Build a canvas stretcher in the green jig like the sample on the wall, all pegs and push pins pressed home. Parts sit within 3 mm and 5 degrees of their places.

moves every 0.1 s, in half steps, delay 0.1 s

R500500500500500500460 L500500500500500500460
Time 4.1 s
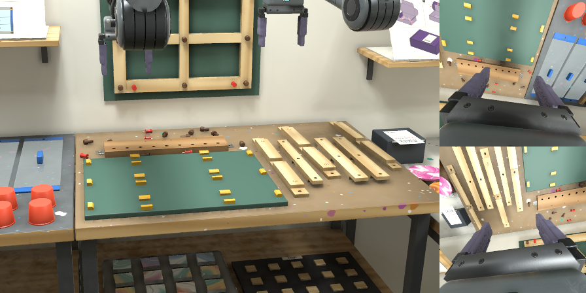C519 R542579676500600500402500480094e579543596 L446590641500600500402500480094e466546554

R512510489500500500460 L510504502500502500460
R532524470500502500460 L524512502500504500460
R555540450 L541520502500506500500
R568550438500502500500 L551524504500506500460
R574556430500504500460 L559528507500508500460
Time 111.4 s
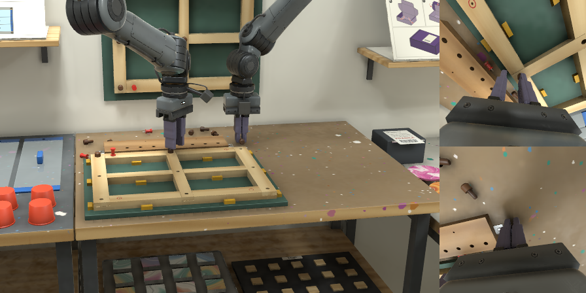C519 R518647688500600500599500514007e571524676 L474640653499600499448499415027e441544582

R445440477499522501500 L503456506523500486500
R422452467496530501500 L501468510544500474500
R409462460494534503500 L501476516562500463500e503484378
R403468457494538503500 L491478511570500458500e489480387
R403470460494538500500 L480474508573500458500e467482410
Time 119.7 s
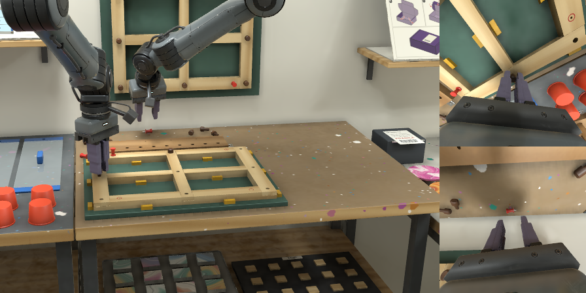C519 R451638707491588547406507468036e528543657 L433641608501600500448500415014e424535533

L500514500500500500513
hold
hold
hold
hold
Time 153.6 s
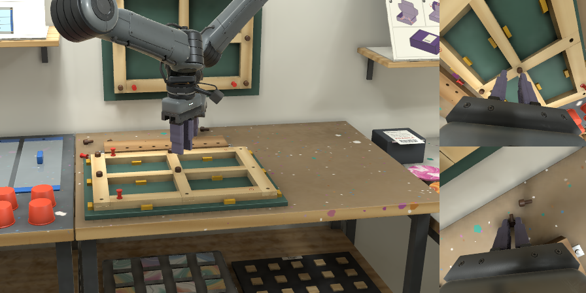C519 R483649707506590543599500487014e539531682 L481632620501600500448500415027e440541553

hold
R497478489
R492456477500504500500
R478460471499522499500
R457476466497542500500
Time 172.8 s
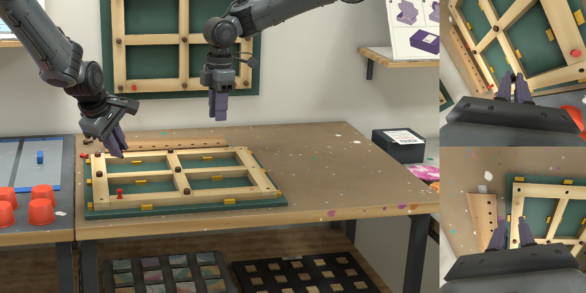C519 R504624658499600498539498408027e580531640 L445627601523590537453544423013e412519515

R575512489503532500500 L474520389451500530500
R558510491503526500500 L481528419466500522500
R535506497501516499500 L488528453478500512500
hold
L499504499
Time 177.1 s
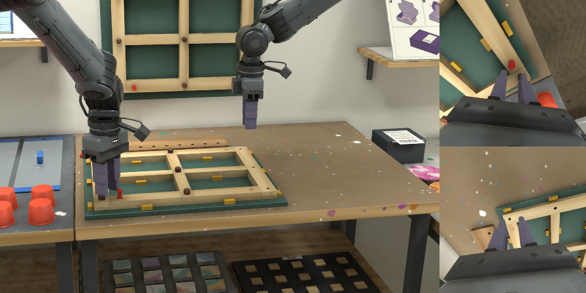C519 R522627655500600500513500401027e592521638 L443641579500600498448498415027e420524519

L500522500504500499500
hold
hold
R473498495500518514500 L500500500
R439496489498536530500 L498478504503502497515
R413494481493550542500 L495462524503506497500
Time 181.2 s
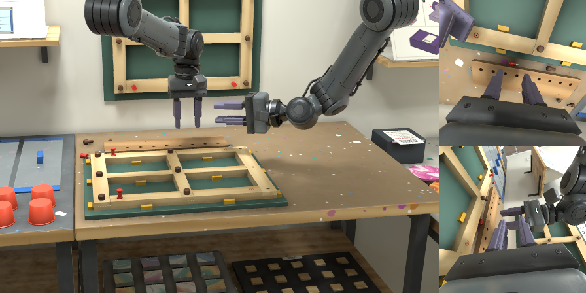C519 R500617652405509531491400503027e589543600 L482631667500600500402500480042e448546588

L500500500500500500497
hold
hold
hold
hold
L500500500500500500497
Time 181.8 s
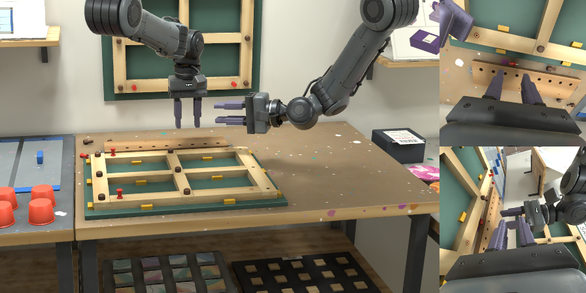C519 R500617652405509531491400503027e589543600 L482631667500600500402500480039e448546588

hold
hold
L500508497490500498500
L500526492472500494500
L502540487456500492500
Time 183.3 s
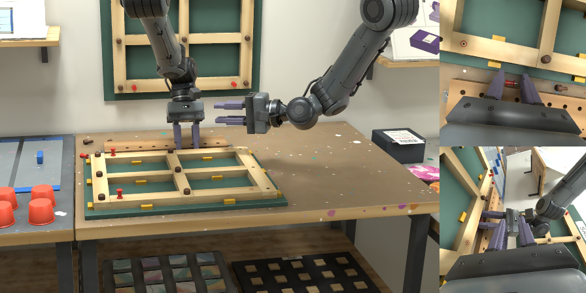C519 R500617652405509531491400503027e589543600 L482648662509590458402500480036e461541617

hold
hold
L499500501500500500497
hold
L500500500500500500497
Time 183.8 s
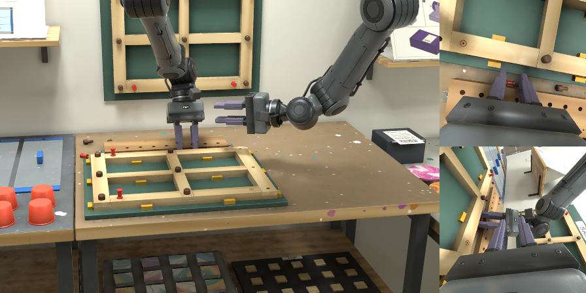C519 R500617652405509531491400503027e589543600 L482648662509590458402500480030e461541618

hold
L500500500500500500497
hold
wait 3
L500478500
L499458501
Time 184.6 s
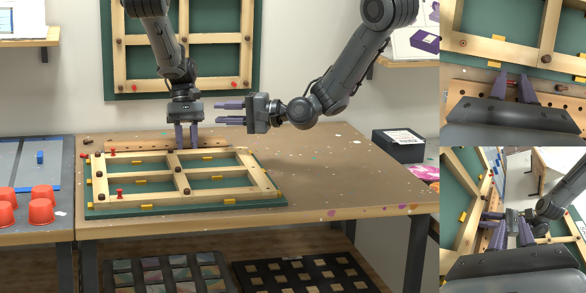C519 R500617652405509531491400503027e589543600 L482648662509590458402500480028e461541618

L489454505
L476460515
L458476529
L444496537
L444510540
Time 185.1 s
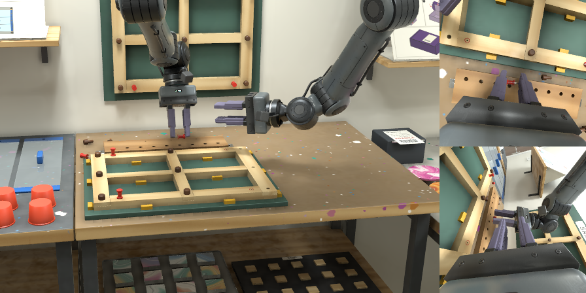C519 R500617652405509531491400503027e589543600 L475638667509590458402500480028e460543612

L455518531
L476522518
L490522507
L499514501
hold
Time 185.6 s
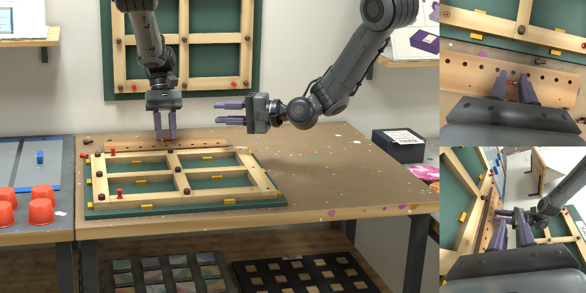C519 R500617652405509531491400503027e589543600 L467643673509590458402500480028e455539624

L500500500
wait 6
L500500500500500500510
hold
hold
hold
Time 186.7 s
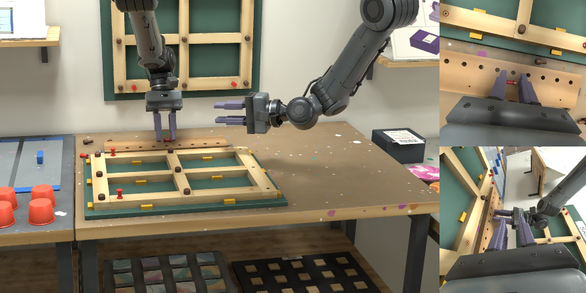C519 R500617652405509531491400503027e589543600 L467644673509590458402500480034e455539625

L500488500501504499500
L500464500503508497500
L500456500509524492478
L500466503519552482500
L498478504527574477500
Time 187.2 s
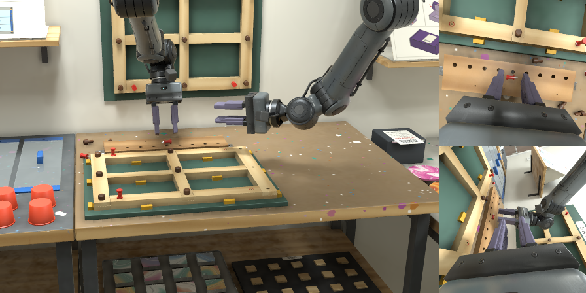C519 R500617652405509531491400503027e589543600 L467637673508592461401504489038e455542617

L500484506530584477500
L500488506529586481500
L501490507527586485500
L501494507526588489500
L501498507527588494500
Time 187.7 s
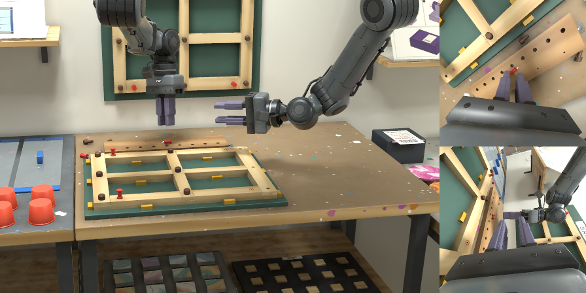C519 R500617652405509531491400503027e589543600 L467633675503598482424514563016e448545606

L500504506524578496500
L500516503517562498500
L501518504511540500500
L500510503504516502500
L500502500
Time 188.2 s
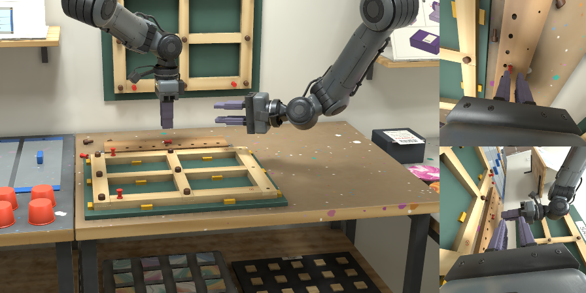C519 R500617652405509531491400503027e589543600 L467635676500600500479500598016e432543606

hold
hold
L488514490500496500500
L475526482500492500500
L472534480500492500500
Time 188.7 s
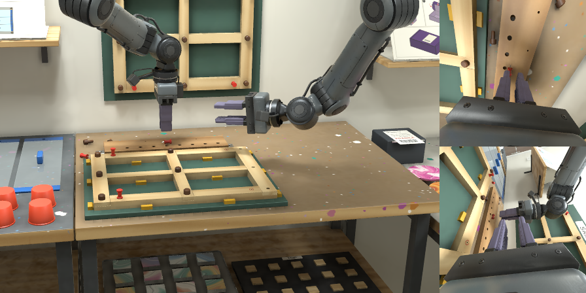C519 R500617652405509531491400503027e589543600 L466637675500600500478500598016e432542606

L482534487501494499500
L490532493
L496526498500498500484
L499516501
L500506500500500500500
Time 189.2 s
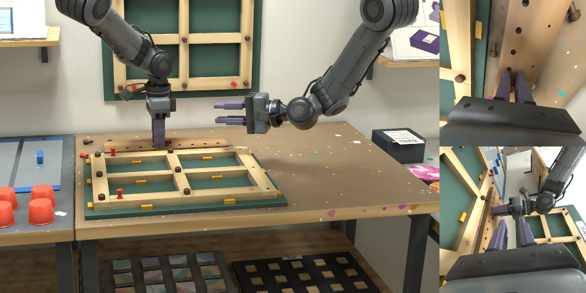C519 R500617652405509531491400503027e589543600 L462646672500600500474500597016e430542606

L500500500
hold
hold
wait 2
R499506501 L501472499
R496510501 L506444494500504500500
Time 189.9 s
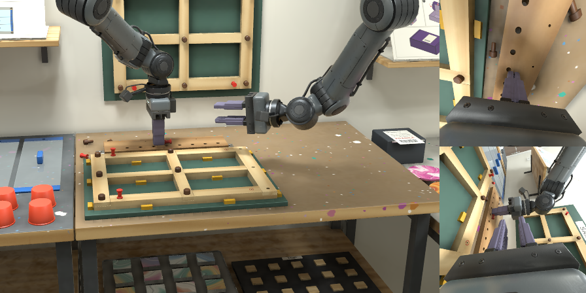C519 R500617652405509531491400503027e589543600 L462646672500600500475500597001e430542606

R487510504 L519432479500524497500
R481508507 L541428461499544493500
R477506508501502501500 L562432446499560490500
R477504508 L574442441499568490500
R481502507500500500500 L572460454499554493500
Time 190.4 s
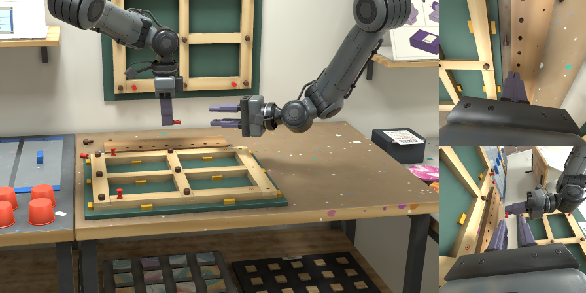C519 R497620654405509531492400503027e585544604 L470628665505600500503500600001e428543597

R489502503 L561478477500532494500
R494500503 L536490491499516496500
L511496497
hold
hold
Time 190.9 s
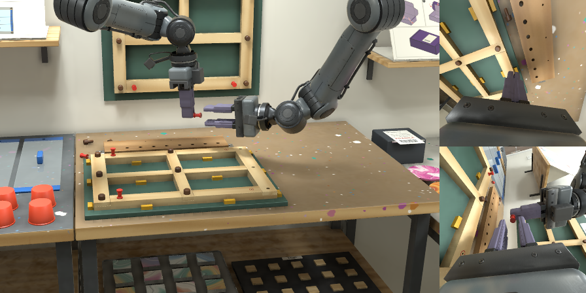C519 R494620655405509531492400503027e583545605 L483622658509600497531500595001e431544597

R483502505
R466504511
R463502510
R473502506500500500474
R486502502
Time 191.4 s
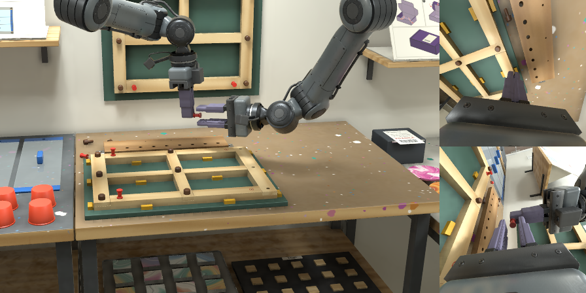C519 R488620656405508531492400503027e579545608 L483622658509600497531500595001e431544597

hold
R500500500
hold
hold
hold
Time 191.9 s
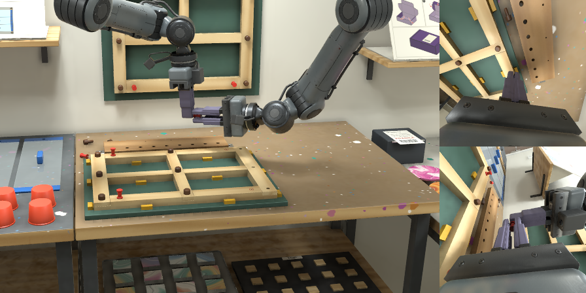C519 R486621657405509531492400503012e578546608 L483622658509600497531500595001e431544597

hold
L500500500500500500519
hold
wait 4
R506500497 L500490500
R517498495 L499470501
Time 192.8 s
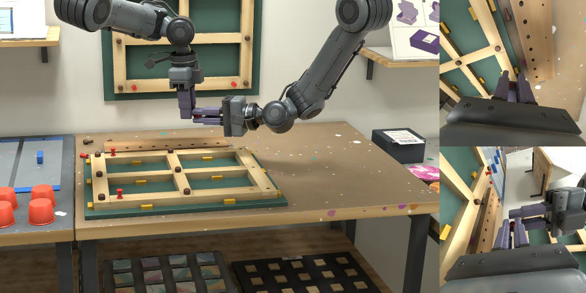C519 R486621657405509531492400503012e578546608 L483622658509600497531500595020e431544597

R523502495497500491500 L493470501499488501514
R518508499493500479500 L483494500497464503500
R513512502490500463500 L469514499496442504500
R517518503484500449500 L460520499494424506500
R524520505480500439500 L460522502497414506500
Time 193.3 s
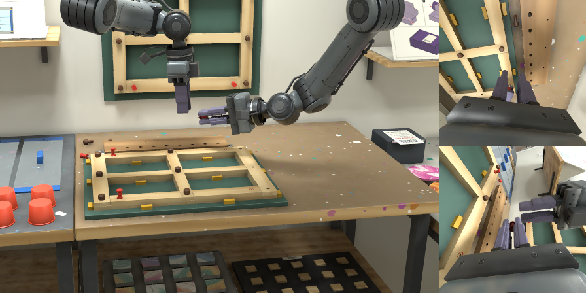C519 R490622656408525530476403507012e583544599 L479619658508600497507502600031e435545592

R528522506479502437500 L460522502497410506500
R527520505479502437500 L455522502497410506500
R528520503480500436500 L456522503497412506500
R530520502480500436500 L458524502497412506500
R530520502480500436500 L458524502498412504500
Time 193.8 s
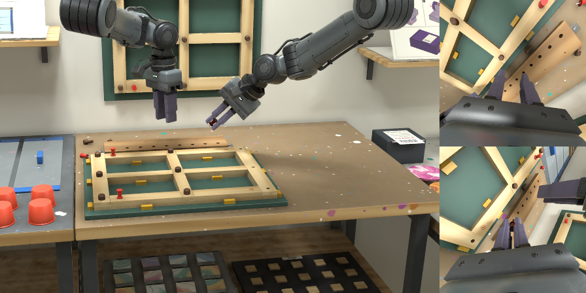C519 R498627657438576521428435524012e582541588 L467625659504600498430504571034e437545583

R531520501477500436500e480518555 L456528500500412506500
R531520501479500437500 L456532503500412506500
R530522502483498444500 L463536502501422504500
R523524501487498460500 L472540502503440503500
R514520500493500476500 L482534501501462501500
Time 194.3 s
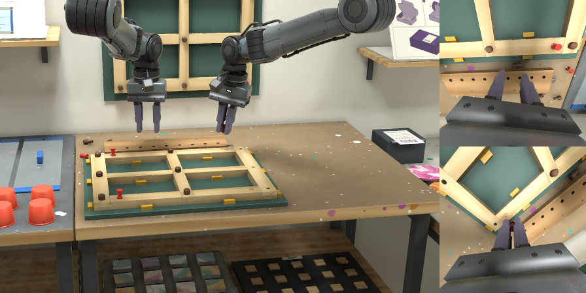C519 R506633658489599504406489531012e577545602 L456634660501600500400501497034e440545578

R506508500497500489500
R503502500 L499502499
hold
L500500500500500500500
R499508496
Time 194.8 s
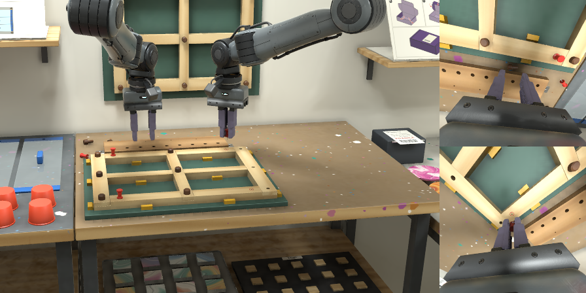C519 R508635658501600500405501532012e575546608 L453638659500600500402500480034e441545579

R496520490
R496524487
R497520491
R500518497
R500516500
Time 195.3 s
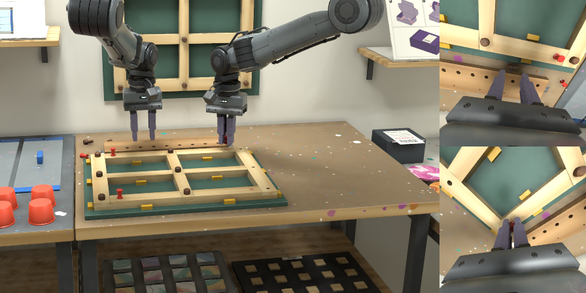C519 R507639656501600500405501531012e574546608 L453638660500600500402501480034e441545579

R500512500
hold
hold
R500506500
R500510500499500501515
hold
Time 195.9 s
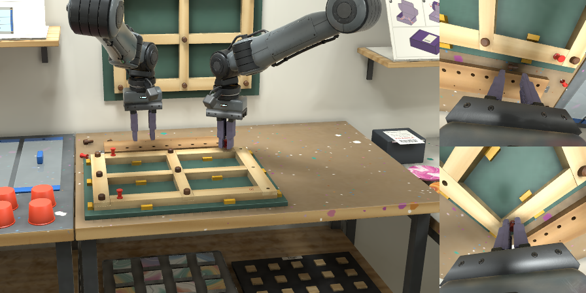C519 R507642656501600500405500531012e573546609 L453638660501600500402501480034e441545579

hold
hold
hold
hold
R501494501
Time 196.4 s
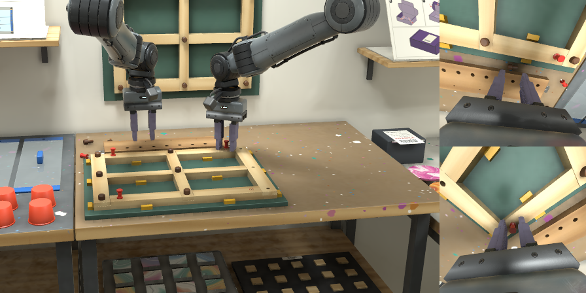C519 R507643655500600500405500531027e572546609 L453638660500600500402501480034e441545579

R500474500
R497456500
R484468504
R473492509
R477510508
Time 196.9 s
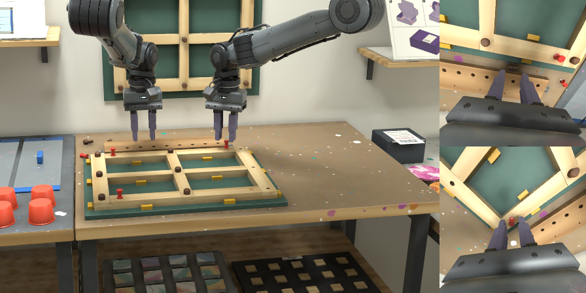C519 R506636656500600500405500531027e574546608 L454638660501600500402501480034e441545579

R491520503
R500524500
R503530497
R503526497
hold
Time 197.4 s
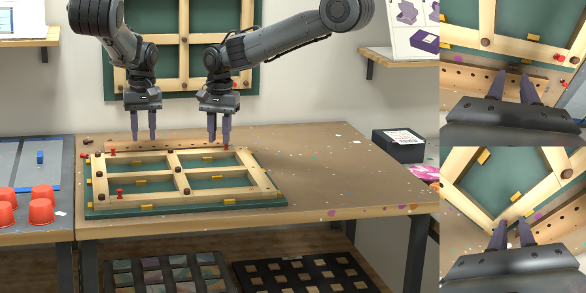C519 R502639657501600499405501532027e569546611 L454638660501600500402501480034e441545579

hold
R504502499 L500506494480500497500
R504482499 L499514490458500493500
R501466501 L504516490444500487500
R500462500 L505516487440500486500
